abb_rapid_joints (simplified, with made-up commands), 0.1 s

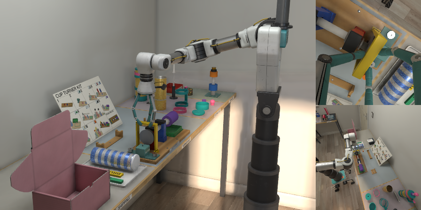R joints 71 11 -85 93 72 -93 -4, 538 89 160, -1 0 -100, 9 100 -1, 33, tips 0 -14 201, 22 16 200, -24 15 200. Torso joints 481. Base. Camera -157 1979 869, 31 -90 -30, -95 -32 0
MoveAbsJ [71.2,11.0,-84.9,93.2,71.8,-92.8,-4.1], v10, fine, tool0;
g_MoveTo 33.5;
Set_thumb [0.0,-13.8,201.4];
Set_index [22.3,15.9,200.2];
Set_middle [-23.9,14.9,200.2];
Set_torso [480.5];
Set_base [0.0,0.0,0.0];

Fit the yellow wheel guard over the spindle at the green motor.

MoveAbsJ [71.0,11.2,-85.0,93.7,71.6,-92.8,-3.8], v20, fine, tool0;
g_MoveTo 19.0;
Set_thumb [0.0,4.8,195.1];
Set_index [19.8,2.1,197.8];
Set_middle [-21.1,1.5,197.7];
Set_base [-0.1,0.2,0.0];
